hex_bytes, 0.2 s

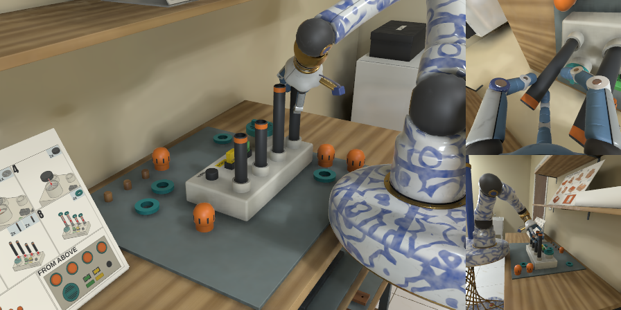R 151 396 1136, -2 69 72, -91 28 -30, 42, tips 0 -21 146, 35 20 147, -20 16 149. Base. Camera 1433, -1 45 89, 100 2 0

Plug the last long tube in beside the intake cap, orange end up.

8157FE74D800800800AB58007E180780E80E8007EF8097F5800800800
